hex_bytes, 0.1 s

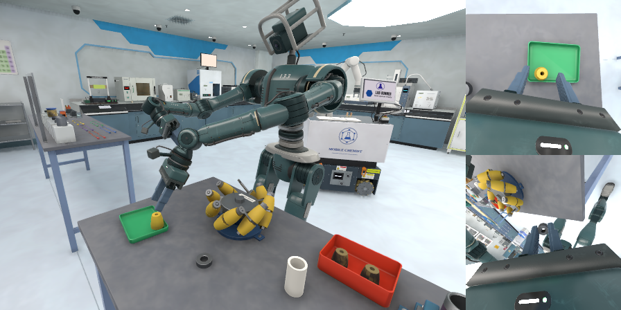R -197 240 863, 65 70 -29, -39 64 66, 19. L -212 336 576, -45 86 -23, -45 0 89, 54. Base. Camera 424, 1 31 95, 100 -3 0

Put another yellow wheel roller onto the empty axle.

800800800800800800EA67EB803824800800800812800800800
